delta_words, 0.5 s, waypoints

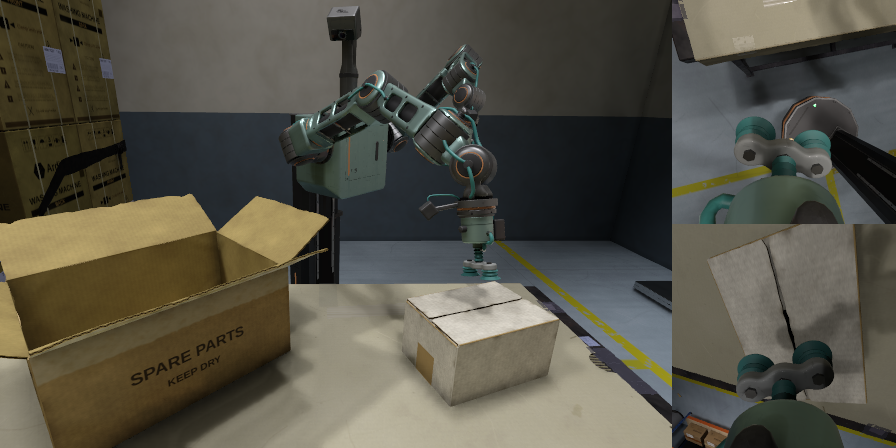R 252 286 589, 8 96 -28, -35 29 89, 40. L 340 171 1051, -16 95 -26, -91 -4 40, 40. Camera 459, 0 31 95, 100 -1 0

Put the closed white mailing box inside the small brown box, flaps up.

R right 5 down 52 near 7 tipaway 5 tipleft 2 L away 1
